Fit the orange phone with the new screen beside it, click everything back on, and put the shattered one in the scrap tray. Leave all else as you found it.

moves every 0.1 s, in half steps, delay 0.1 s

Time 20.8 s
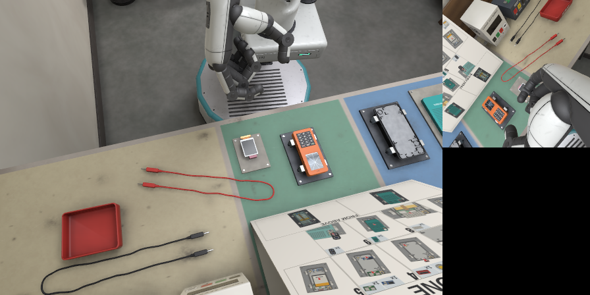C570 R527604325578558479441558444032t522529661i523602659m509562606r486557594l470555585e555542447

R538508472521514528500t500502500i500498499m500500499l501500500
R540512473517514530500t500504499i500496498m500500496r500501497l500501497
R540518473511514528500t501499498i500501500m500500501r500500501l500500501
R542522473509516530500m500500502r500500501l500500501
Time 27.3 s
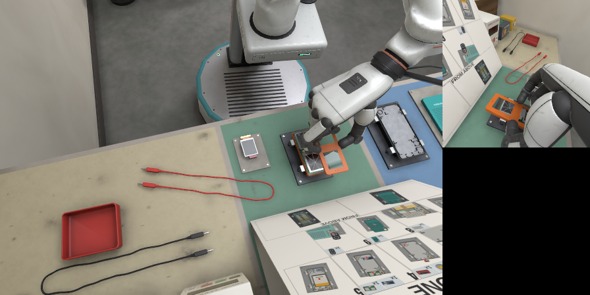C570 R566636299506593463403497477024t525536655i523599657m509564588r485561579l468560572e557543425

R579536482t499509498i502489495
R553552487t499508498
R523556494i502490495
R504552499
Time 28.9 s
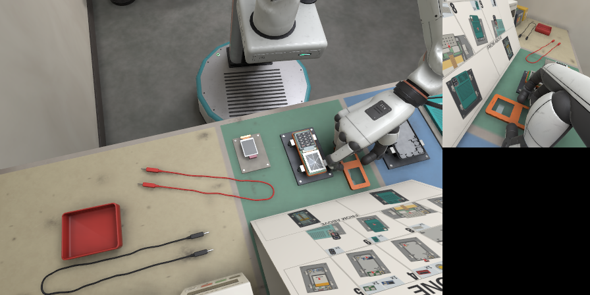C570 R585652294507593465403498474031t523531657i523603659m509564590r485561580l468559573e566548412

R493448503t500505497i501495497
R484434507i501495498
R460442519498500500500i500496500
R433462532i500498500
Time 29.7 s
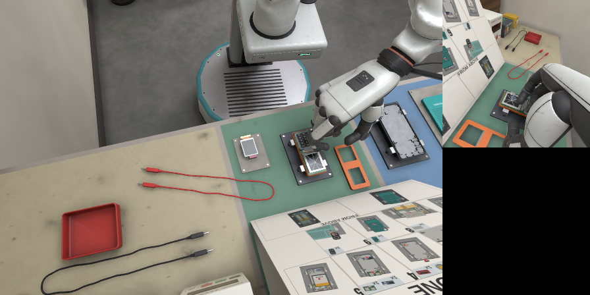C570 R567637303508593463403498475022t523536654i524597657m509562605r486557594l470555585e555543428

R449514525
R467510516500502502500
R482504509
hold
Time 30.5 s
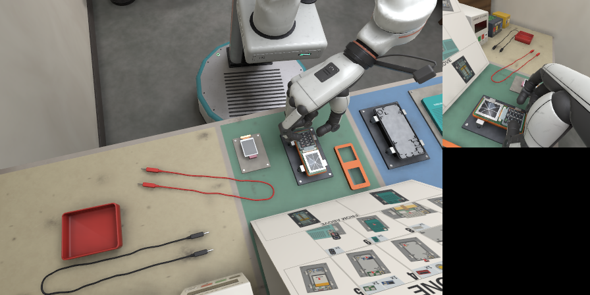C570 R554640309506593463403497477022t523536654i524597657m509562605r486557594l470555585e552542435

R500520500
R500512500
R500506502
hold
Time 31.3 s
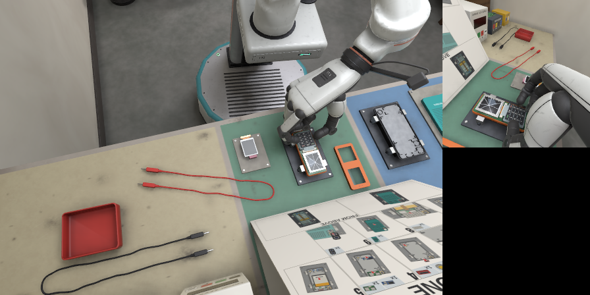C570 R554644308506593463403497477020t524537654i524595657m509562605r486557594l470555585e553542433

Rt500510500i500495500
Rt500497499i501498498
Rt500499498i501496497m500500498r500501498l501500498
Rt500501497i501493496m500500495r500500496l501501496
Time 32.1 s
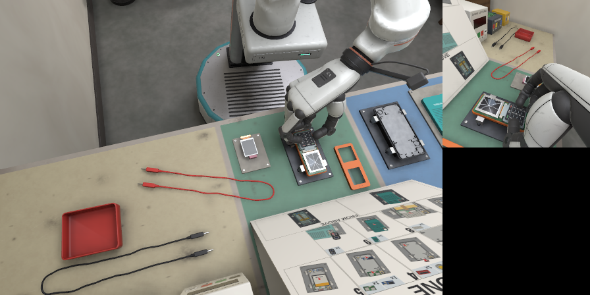C570 R554644308506593463403497477015t524540654i525590656m509562599r486557589l470556579e553542433

Rm500500496r499501496l500501497
Rm500500496r500501496l500501497
R500498500m500500496r500501496l500501497
R500490500m500500496r500501496l500501497
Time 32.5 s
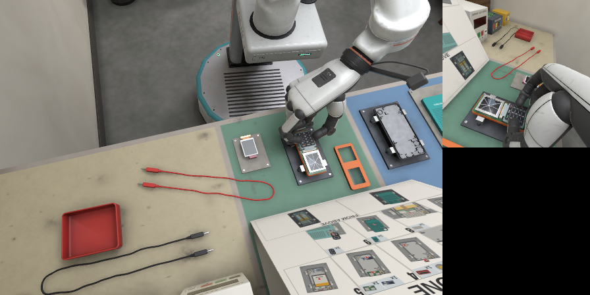C570 R554644308506593463403497477015t524540654i525590657m509562594r486558584l470558575e553542433

R500480502
R500472502m500502498r499502498l500501498
R500474502
R500484500
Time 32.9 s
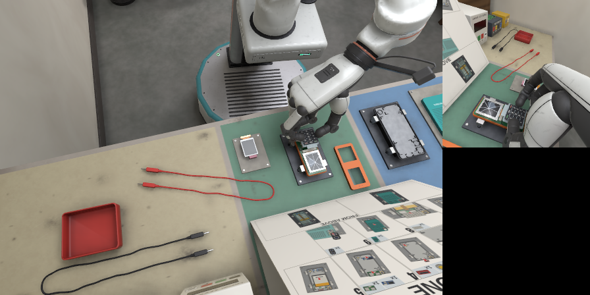C570 R554639309506593463403497477016t524539655i525589656m509564590r486560580l469559572e552542435

Ri501493498m500500499r500502499
hold
R498500502
hold
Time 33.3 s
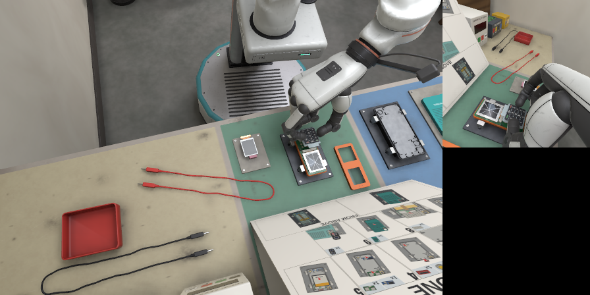C570 R555639308506593463403497477016t524539655i525589657m509564589r486561579l469559572e552542435

hold
R488496508
R476494518502500498500
R464492532504500499500
R452492542504500499500
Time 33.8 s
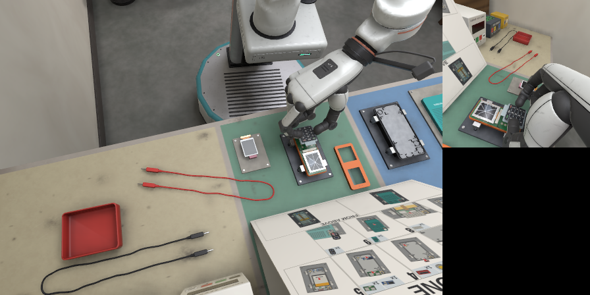C570 R552638310506593463403498477016t524539655i525589657m509564589r486561579l469559572e551542437

R440502548504498499500
R438518550506500499500
R454536538504500499500
R476548520
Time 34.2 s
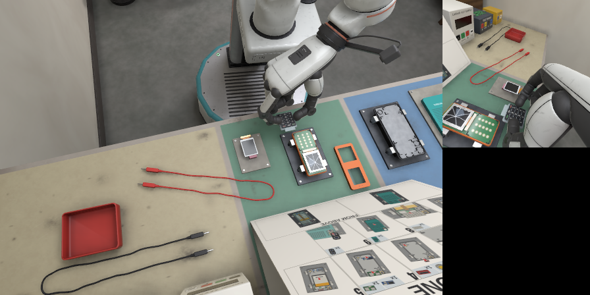C570 R540640320508594467403500477016t524539655i525589657m509564589r486561579l469559572e549542448

R490548508
R497540504502502502500
R500526500
R500516500t500505499i501495498
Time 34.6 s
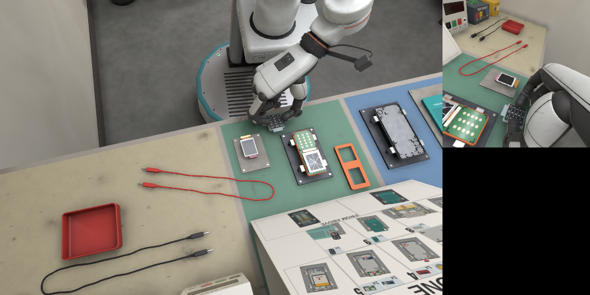C570 R537649323508594468403500476016t524539655i525589657m509564589r486561579l469559572e549542447

R500508500t500502499i500498499
Rt500499500i500501500
Rt500498500i500502500
Rt500497500i500503500
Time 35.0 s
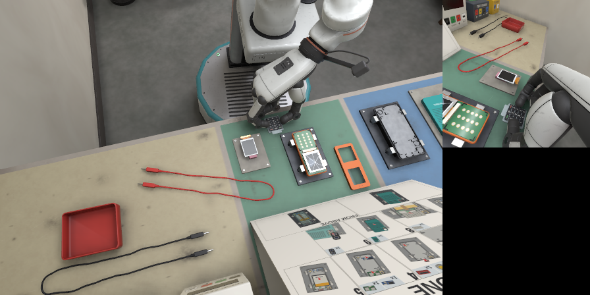C570 R537652323507594468403500477016t524539655i525589657m509564589r486561579l469559572e550542445

Rt499496500i499506500m500499503r500499502l500499502
Ri499506500m500499508r500498506l500498505
Rt500499500m500499508r500498505l501497508
Rt500501500m500500509r500498508l501499506
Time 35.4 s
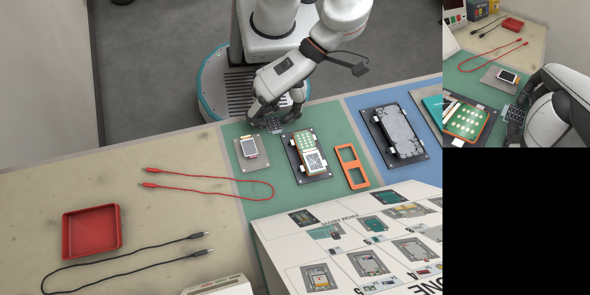C570 R537652323507594468403500477022t523535655i524595657m509563592r486560582l469558574e550542445

Rm500500508r500500505l500500502
Ri500500499m500499507r500501505l500500502
Rr500500503l500500502
Rm500500502r500500503
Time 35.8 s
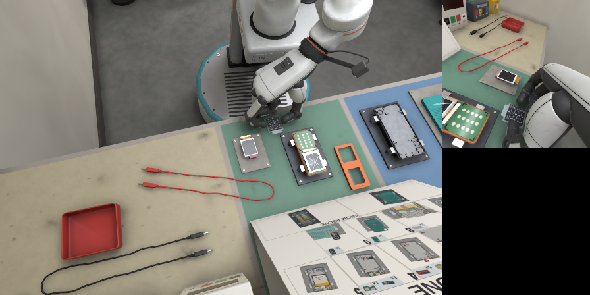C570 R537652323508594468403500477022t524536655i524597657m509562603r486559590l469557580e550542445

Rr500499502l501500502
Rr500499502l501500502
R500496502
R500484502l500499501
R500468500t500498500i500502500l500499501
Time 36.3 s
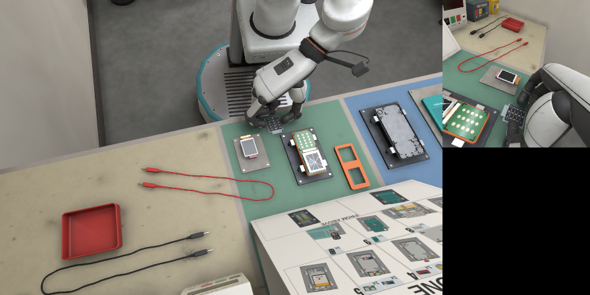C570 R537652323507594468403500477022t524536655i524597656m509562605r486558593l470557583e550542445

R503448492
R511438484
R530448459496500499500l501500501
R548468436494500499500
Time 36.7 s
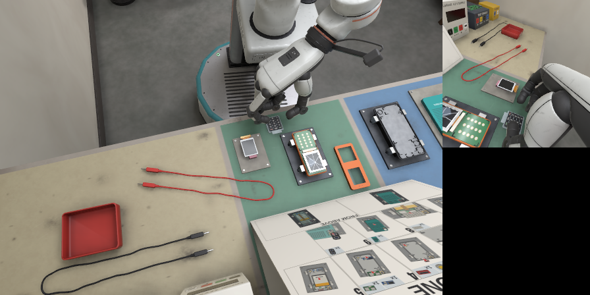C570 R538641321507594468403500477025t523534655i524599656m509562605r486557594l469556584e549542449

R557488425494500501500
R557500423494500501500
R554510429492500501500
R546516439492500499500
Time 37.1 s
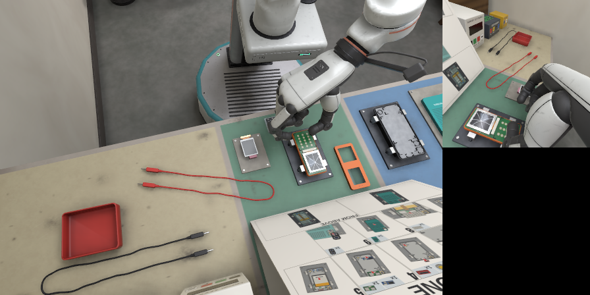C570 R549637306507593464403498477025t523534655i524599656m509562605r486557594l470556585e552542434

R533514455494500499500
R522510471
R509504485496498499500
hold
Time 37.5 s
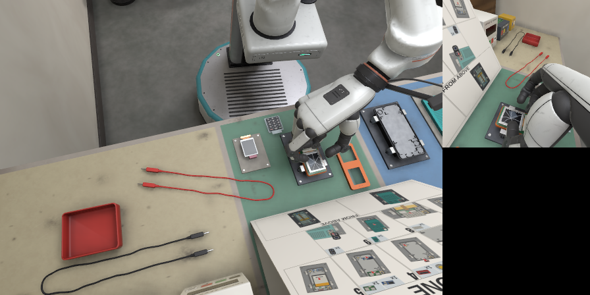C570 R558641295506592461402497478025t523534655i524599656m509562605r486557594l470556585e556544423

hold
hold
R500510502
R500518502
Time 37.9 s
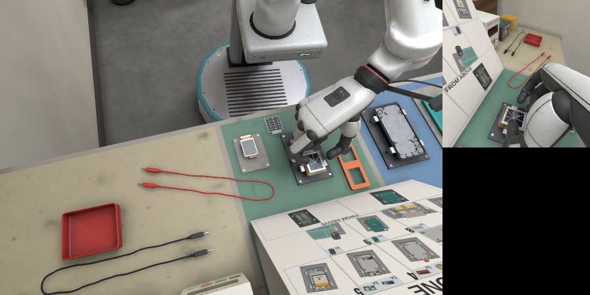C570 R558641294507591460403497477025t523534655i524599656m509562605r486557594l470556585e556544423

R500520502
R498514502
hold
hold
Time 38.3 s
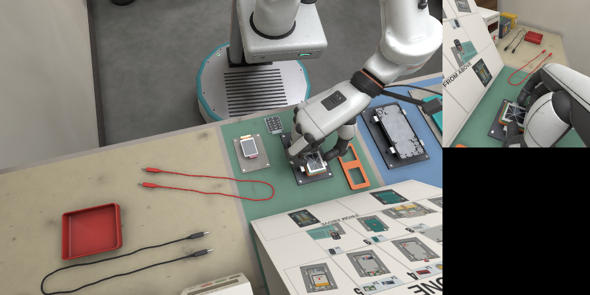C570 R558645294507591460403497477025t523534655i524599656m509562605r486557594l470556585e557544421

R500498502
hold
Rt500504500i500497500
Rt501510500i501492500
Rt500506500i500495500
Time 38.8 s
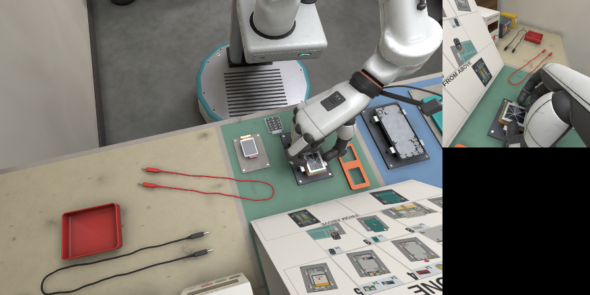C570 R558645294507591460403497477022t524536655i524597656m509562605r486557594l470556585e557544421

Rt501505498i501496498m500500498r500500499l500500498
Rt501513494i502489494m500500495r500500496l500500496
Rt502521491i503481491l501500496
Rt503523491i504480490m500500495r500500496l501501496
Rt503525490i504478490m500500496r500500496l501501496
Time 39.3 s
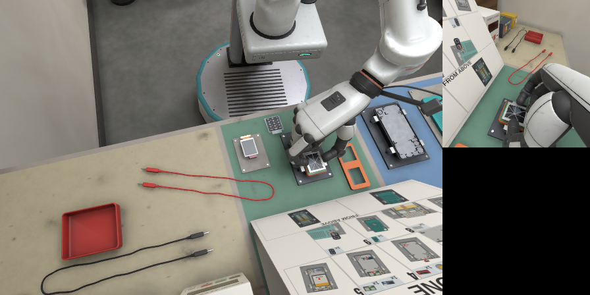C570 R558645294507591460403497477019t524538655i524595656m509562601r486557590l470556581e557544421

Rm500500496r500500496
Rm500500496r499501496l500501497
Ri504478489m500500496r499501496l500501497
R498498502m500500496r500501496l500501497
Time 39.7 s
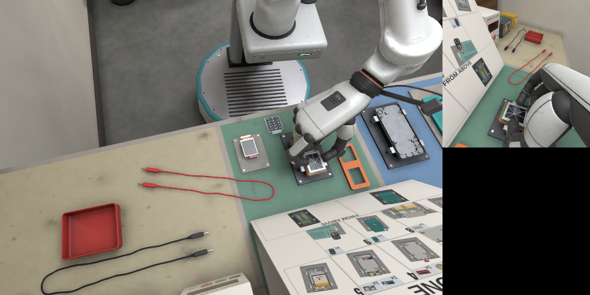C570 R558645294507591460403497477018t524538655i524594657m509562596r486557586l470557577e557544421

R498494502m500500496r500501496l500501497
R498490502
R498488502m500501497r499502498l500501498
R498488502
